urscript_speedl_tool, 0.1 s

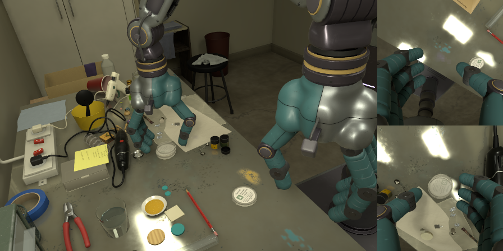R -133 551 772, 0 100 -1, -100 0 9, 85, tips 0 -58 232, 37 55 235, 0 56 234, -37 55 235. L 194 430 405, 1 100 0, -85 1 52, 76, tips 0 54 232, 37 -50 235, 0 -51 235, -37 -50 234. Camera 610, -6 55 83, 99 10 0

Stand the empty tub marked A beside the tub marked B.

speedl(in_tool([-0.030, -0.023, -0.191, -0.02, 0.02, -0.09]), a=5) # right
rq_move(147) # right
set_thumb([0.000, 0.000, 0.000]) # right
set_index([0.000, 0.000, 0.000]) # right
set_middle([0.000, 0.000, 0.000]) # right
set_ring([0.000, 0.000, 0.000]) # right
speedl(in_tool([0.000, 0.000, 0.000, 0.00, 0.00, 0.00]), a=5) # left
rq_move(159) # left
set_thumb([0.000, 0.000, 0.000]) # left
set_index([0.000, 0.000, 0.000]) # left
set_middle([0.000, 0.000, 0.000]) # left
set_ring([0.000, 0.000, 0.000]) # left
